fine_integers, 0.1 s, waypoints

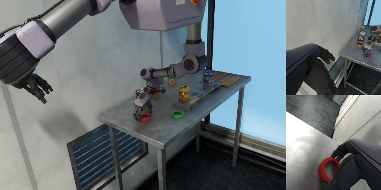R 296 -168 17, 0 0 -100, 17 98 0, 63, tips 15 7 124, 24 84 126, 5 86 125, -11 40 66, -27 38 60. L 352 331 322, -31 -39 -87, -77 63 -2, 87, tips 15 4 124, 25 -97 126, 5 -98 126, -15 -98 121, -38 -95 107. Base. Camera -559 744 687, 63 -67 -39, -75 -66 -7
29581,-16754,1669,-2731,-31272,9,6269,1482,707,12421,2386,8402,12567,500,8550,12468,-1128,3979,6573,-2705,3766,5952,35161,33081,32213,11307,-24065,3219,8687,1472,420,12440,2511,-9735,12594,500,-9799,12566,-1536,-9795,12143,-3828,-9547,10656,0,0,0

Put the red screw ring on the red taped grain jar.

29583,-16754,1674,-2748,-31359,3,6147,1491,838,12422,2423,8393,12569,500,8579,12497,-1134,3978,6582,-2728,3746,5892,35175,33075,32183,11256,-24072,3327,8799,1462,407,12442,2540,-9738,12592,500,-9812,12565,-1561,-9775,12146,-3817,-9569,10659,6,24,0
